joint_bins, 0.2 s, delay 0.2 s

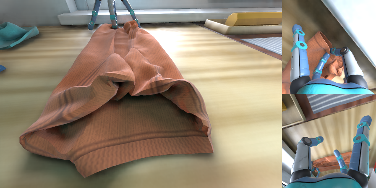R joints 86 74 -52 122 106 -101 -49, 397 -257 135, -1 0 -100, -49 87 1, 43, tips 0 -28 123, 90 0 114, 0 28 123, -96 0 108. L joints 105 14 -92 41 -70 83 45, 585 20 11, -5 0 -100, 100 -1 -5, 0, tips 0 8 120, 83 0 119, 0 -5 118, -81 0 119. Torso joints 248. Base. Head -8 45. Camera 160 -11 96, 70 -10 -71, -14 -99 0

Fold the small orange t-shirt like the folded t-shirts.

128 128 128 128 128 128 128 87 128 128 128 128 128 128 128 128 128 128 128 128 128 129 128 131 128 127 129 0 128 128 128 127 128 128 128 128 128 129 128 128 128 128 128 128 128 128
